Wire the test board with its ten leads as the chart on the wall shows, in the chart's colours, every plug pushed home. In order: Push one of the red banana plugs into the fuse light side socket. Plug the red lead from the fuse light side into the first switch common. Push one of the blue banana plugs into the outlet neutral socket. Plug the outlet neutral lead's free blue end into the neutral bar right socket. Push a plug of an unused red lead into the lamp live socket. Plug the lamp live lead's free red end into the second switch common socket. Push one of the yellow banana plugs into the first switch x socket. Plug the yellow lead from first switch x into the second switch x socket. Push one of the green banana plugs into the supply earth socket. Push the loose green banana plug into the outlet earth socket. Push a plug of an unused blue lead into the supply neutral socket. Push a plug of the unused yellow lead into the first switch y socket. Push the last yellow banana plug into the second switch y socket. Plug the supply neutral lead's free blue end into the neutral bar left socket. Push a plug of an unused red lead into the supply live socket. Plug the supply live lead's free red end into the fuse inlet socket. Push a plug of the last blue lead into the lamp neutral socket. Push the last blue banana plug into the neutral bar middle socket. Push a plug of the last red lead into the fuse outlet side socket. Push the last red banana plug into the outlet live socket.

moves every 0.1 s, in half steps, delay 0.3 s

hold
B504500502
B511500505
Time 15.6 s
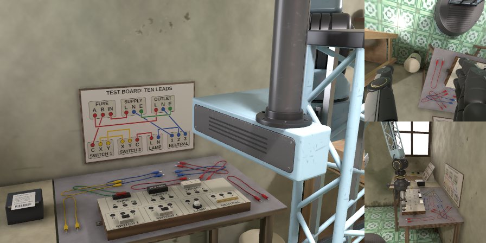C516 R614606569500600500414500449152t500408676i530590678m500590678r470590678e604430527

B517500507
B513500506
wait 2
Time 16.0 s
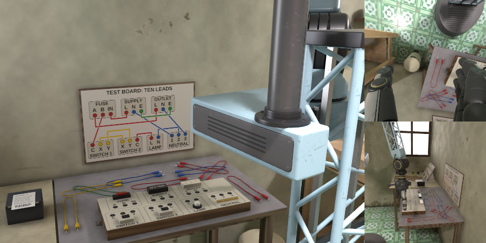C516 R612606571500600500415500448152t500408676i530590678m500590678r470590678e602430529

hold
hold
hold
Ri500504499r500504499
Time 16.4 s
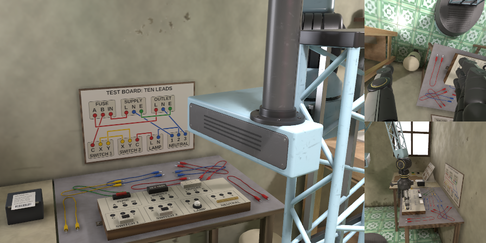C516 R609606574500600500415500447152t500408676i530590678m500590678r470590678e600430532

R503498497i500514494r500514494
Ri500524486r500524486
Ri500521487r500521487
Ri500516489r500516489
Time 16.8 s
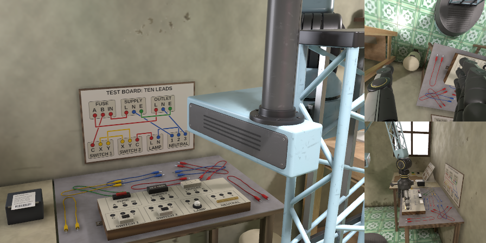C516 R609606574500600500415500447152t500408676i530593677m500590678r470593677e599430532

Ri500513490r500513490
hold
hold
R474504505t500501500
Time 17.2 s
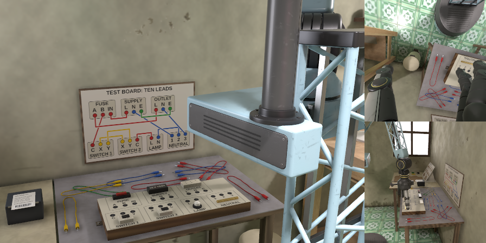C516 R609606574500600500415500447152t500407676i530620661m500590678r470620661e600430532

R445508511t500504500m500496500
R413512519t500507500m500493500
R398514523t500509500m500490500
R390514524t500510500m500490500
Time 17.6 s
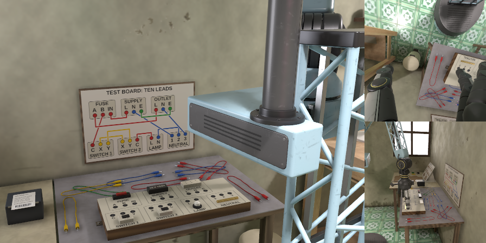C516 R607606574500600500415500447152t500408676i530624657m500590678r470624657e599430532

R390514524t500510499m500490499
R390516524t500508499m500490499
R390516524t500506500m500490500
R390516524t500506500m500490500
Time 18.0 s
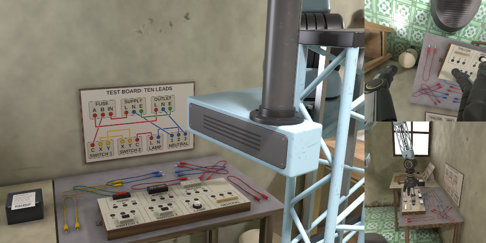C516 R587609579500600500415500448134t500419676i530624657m500577679r470624657e585432537

R389514523t500507500m500489500
R389516523t500508500m500489500e413522511
R389516525t500508500m500489500
R389516525t500508500m500489500
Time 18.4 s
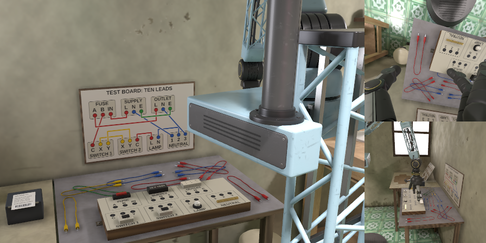C516 R565612584500600500415500448113t500428676i530624657m500564678r470624657e569435542

R390516524t500509500m500489497
R392514523t500509500m500489492
R390514524t500509500m500489487
R390516524t500509500m500490486
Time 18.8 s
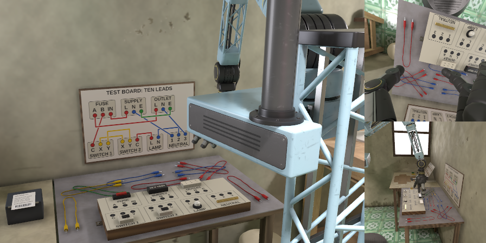C516 R543615590500600499415500448091t500436676i530624657m500550678r470624657e552440544

R393516524t500509499m500490490
R409514520t500510494m500490495
R427510517t500511490m500490499
R459506509t500511486m500495500e469514496
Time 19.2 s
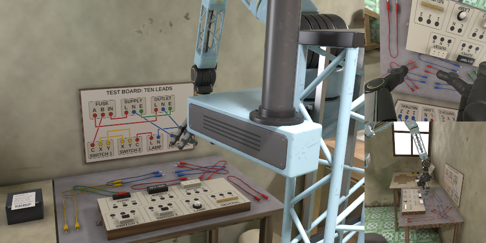C516 R521618595501600499415500448065t500446676i530624657m500535663r470624657e537446544

Rt500510487m500495500
Rt500509491m500495500
Rt500507496
Rt500506499
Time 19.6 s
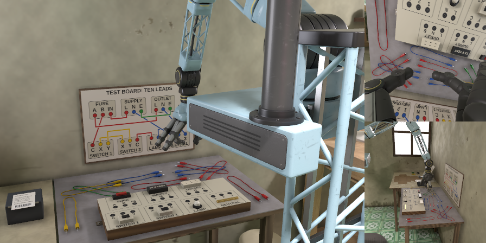C516 R508620598501600500415500448041t500461664i530624657m500525660r470624657e527451544

R500498500t500505501
Rt500507501
hold
Rt500502500e500502497
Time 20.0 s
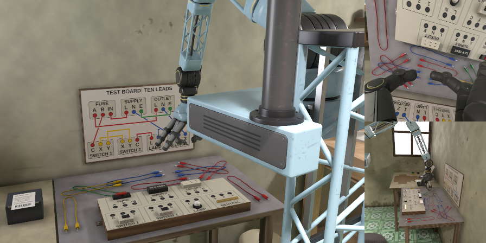C516 R508620598500600500415500447027t500470657i530624657m500521660r470624657e527451544

Rt500501499i500499501m500496498r500499501
Ri500500499m500500499r500500499e503504494
Rm500499500e503504492
Rt500502500i500501499m500502501r500501499
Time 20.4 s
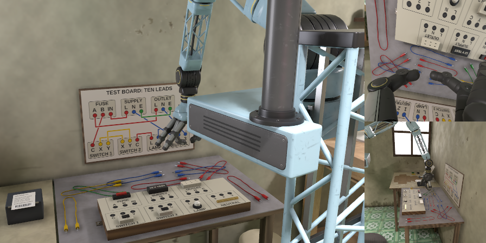C516 R508620598500600500415500447021t500475658i530624657m500520660r470624657e527451543

Re503504492
Re504506490
Re505508487
Re505506487
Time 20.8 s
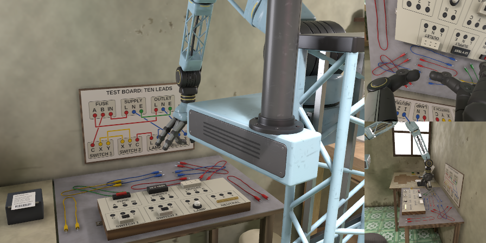C516 R508620598500600500415500447020t500476658i530625657m500520660r470625657e528452542

R500498500e505508487
Re506510486
Re505510485
Re505512485
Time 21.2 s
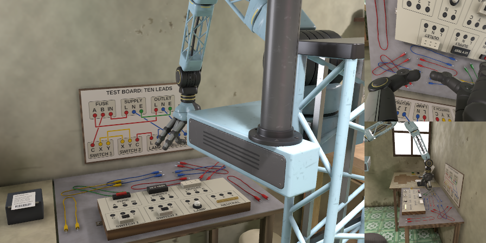C516 R508620598500600500415500447020t500477658i530625657m500520660r470625657e529454540

Re506512483
Re508514482
Re506514480
Re506516480
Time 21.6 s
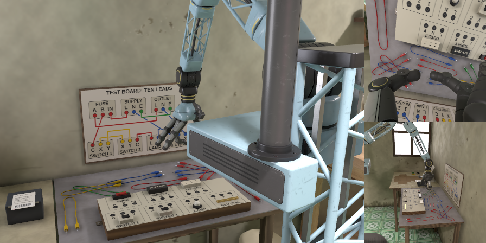C516 R508620598500600500415500447020t500477658i530625657m500520660r470625657e530456536

Re508516479
R500500500e508518479
Re508518479
Re508518479
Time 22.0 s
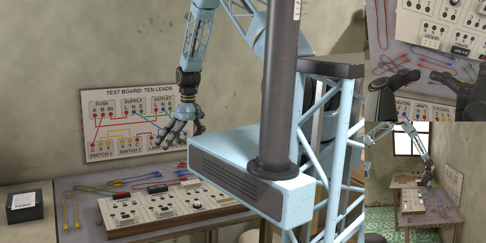C516 R508620598500600500415500447020t500477658i530625657m500520660r470625657e531458533

Re508520479
Re508520479
Re508520479
Re509520480
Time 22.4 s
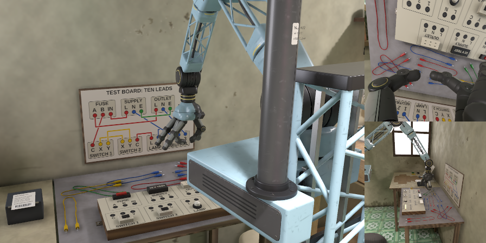C516 R508620598500600500415500447020t500477658i530625657m500520660r470625657e532461529

Re509522480
Re508522479
Re508524479
R499498501e508524479
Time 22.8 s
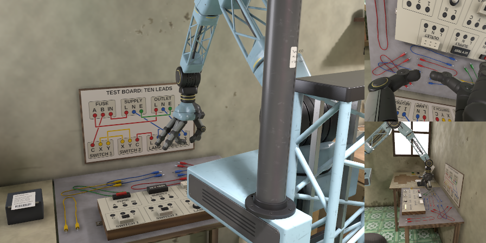C516 R508620598500600500415500447020t500477658i530625657m500520660r470625657e535466524

Re508524479
Re508524479
Re509526480
Re509526480
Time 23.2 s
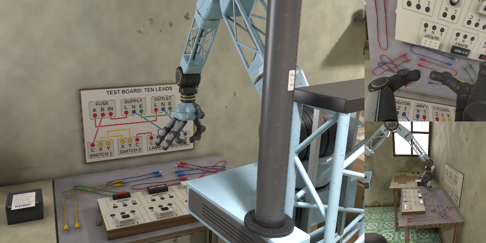C516 R508620598500600500415500447020t500477658i530625657m500520660r470625657e536471519

R501500501e508526479
Re506528480
Re509528480
Re509528480
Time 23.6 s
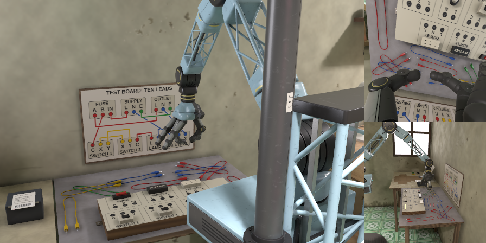C516 R508620598500600500415500447020t500477658i530625657m500520660r470625657e537474516

Re508530482
Re506530480
Re508530482
Re508530482
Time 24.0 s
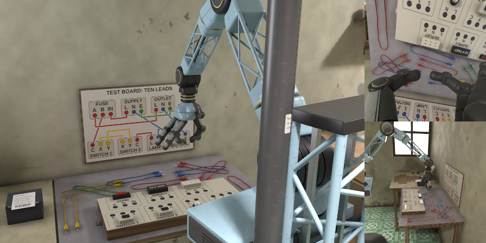C516 R508620598500600500415500447020t500477658i530625657m500520660r470625657e539481511

R499500501e508532482
Re508534482
Re508534482
Re508534482
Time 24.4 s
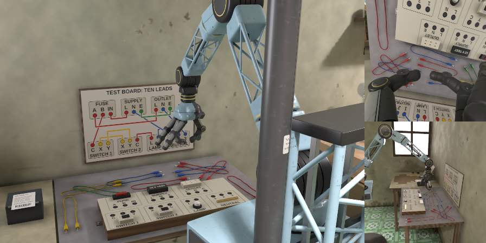C516 R508620598500600500415500447020t500477658i530625657m500520660r470625657e541486508

Re506530486
R500502500e505528487
Re504524490
Re504522490
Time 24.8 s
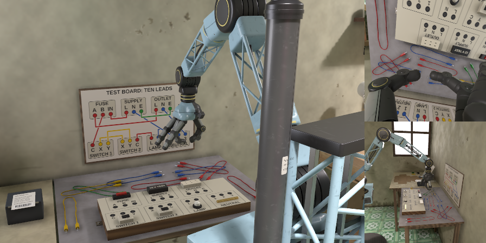C516 R508620598500600500415500447020t500477658i530625657m500520660r470625657e542492504

Re503520492
Re502518493
Re503518494
Re503516494
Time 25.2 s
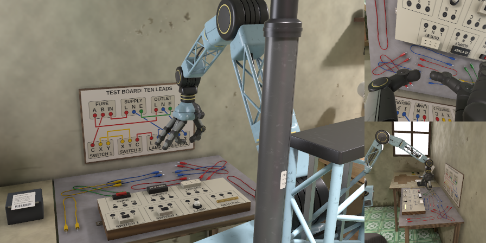C516 R508620598500600500415500447020t500477658i530625657m500520660r470625657e543497502

hold
Re502510496
hold
Re502510496
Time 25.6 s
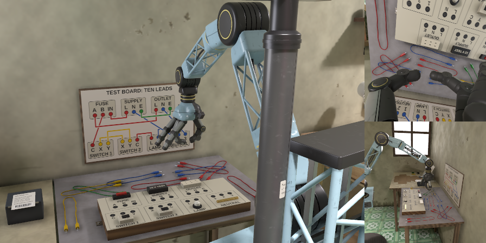C516 R508620598500600500415500447020t500477658i530625657m500520660r470625657e544501500

hold
hold
hold
hold
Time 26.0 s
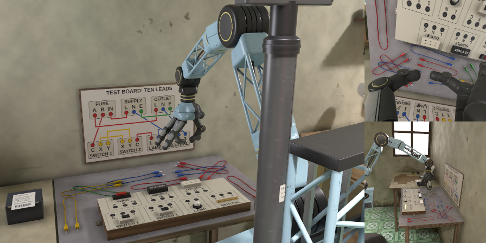C516 R508620598500600500415500447020t500477658i530625657m500520660r470625657e544503500

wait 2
Re500508497
Re503512494
Re504516493
Re504518493
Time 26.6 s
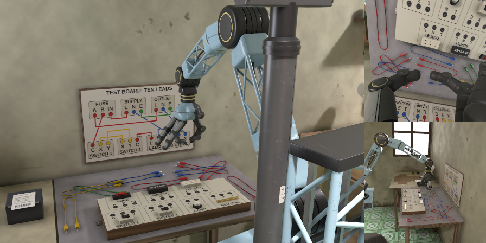C516 R508620598500600500415500447020t500477658i530625657m500520660r470625657e544503500

Re503522492
R500498500e503526492
Re504528490
Re504532490
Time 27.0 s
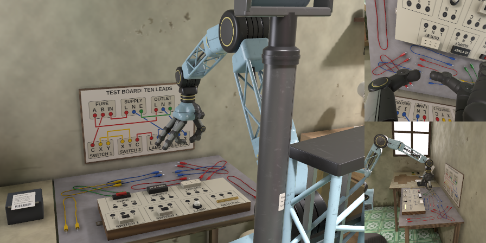C516 R508620598500600500415500447020t500477658i530625657m500520660r470625657e545505498

Re503536489
Re503538489
R500500500e504540490
Re506540492
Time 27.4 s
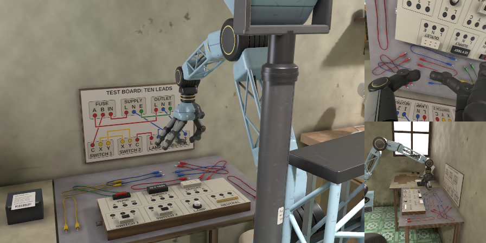C516 R508620598500600500415500447020t500477658i530625657m500520660r470625657e545511496

Re504540490
Re503540492
Re503540492
Re503540494
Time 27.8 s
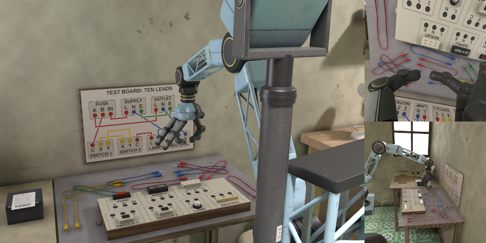C516 R508620598500600500415500447020t500477658i530625657m500520660r470625657e546518494

Re503540494
Re503542494
Re502544496
Re502544496
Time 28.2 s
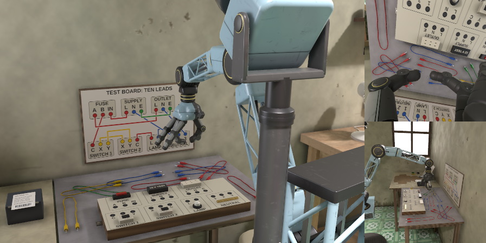C516 R508620598500600500415500447020t500477658i530625657m500520660r470625657e547526492

R500500500e502544496
Re501540499
R501502501e501532499
Re500526500
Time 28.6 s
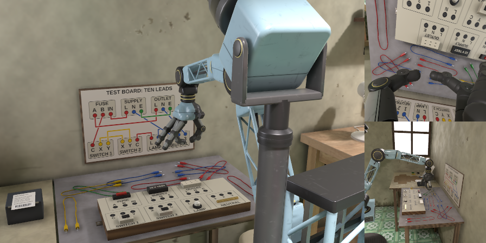C516 R508620598500600500415500447020t500477658i530625657m500520660r470625657e548535491

R500502500e500520500
Re500516500
hold
hold
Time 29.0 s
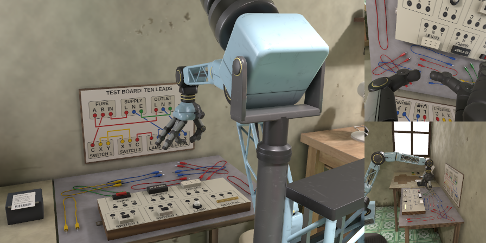C516 R508620598500600500415500447020t500477658i530625657m500520660r470625657e548543490

hold
R500502503500518500500
R498504507499536501500
R496506510498556504500
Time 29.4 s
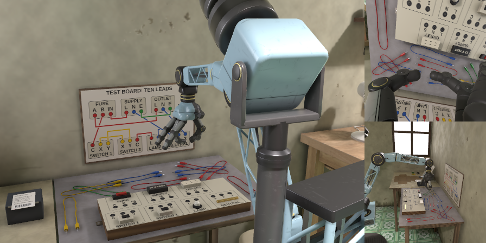C516 R508620598500600500415500447020t500477658i530625657m500520660r470625657e548543490

R494510511498566504500
R496512510500574503500
R496516510500574503500
R496518510501576504500
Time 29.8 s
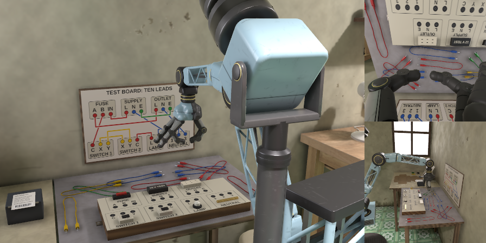C516 R508621599498600499404498473020t500477658i530625657m500520660r470625657e547544491

R496518510501576504500
R497518508501576504500
R496518510503574506500
R498518510504574504500
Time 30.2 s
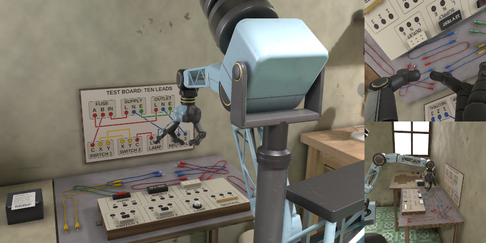C516 R507624601496600501403496525020t500477658i530625657m500520660r470625657e545545492

R496518510504574504500
R497518508504574502500
R497518508504574502500
R496524510504574502500
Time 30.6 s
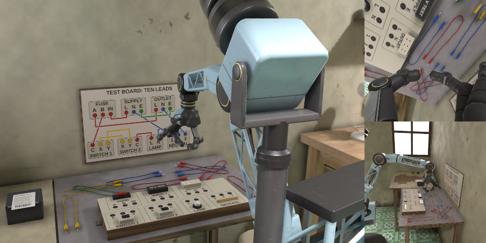C516 R506627603495600505429493570020t500477658i530625657m500520660r470625657e543545491

R496534510504572502500
R496556510504564502500
R497578508506556500500
R496590507503542500500
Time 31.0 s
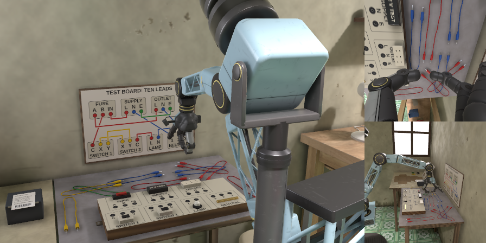C516 R505632605497600509474490596020t500477658i530625657m500520660r470625657e539545490

R497588506501528499500e467520515
R500578503501514499500e474518513
R500572500e483514511
R500558500501500501500e490510512
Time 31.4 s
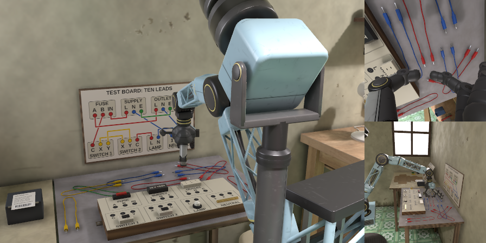C516 R505647607501599511509489599020t500477658i530625657m500520660r470625657e534548492

R500548500
R500524500
R501508499
hold
